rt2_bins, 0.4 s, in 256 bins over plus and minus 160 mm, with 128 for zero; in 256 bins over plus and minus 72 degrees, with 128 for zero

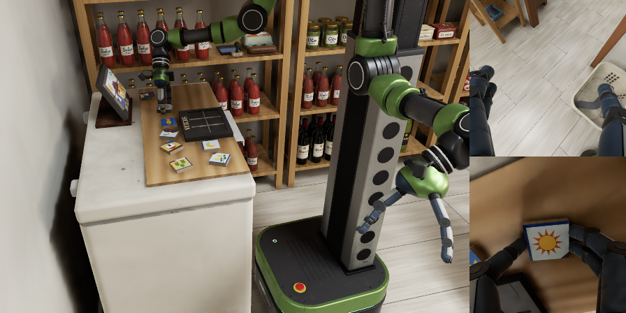R 547 -331 879, 0 0 -100, -29 -96 0, 51, tips 0 -34 146, 12 33 147, -12 33 147. L 242 652 1012, 55 50 -67, 58 -81 -13, 126, tips 0 75 145, 12 -74 147, -12 -74 147. Base. Camera 684 1091 1536, -23 -81 -53, -96 28 -1

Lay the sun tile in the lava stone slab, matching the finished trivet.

0 128 128 135 128 128 128 186 128 137 124 128 122 126 128 122 126 128 128 128 128 128 128 0 128 128 128 128 128 128 128 128 128 128 128 128
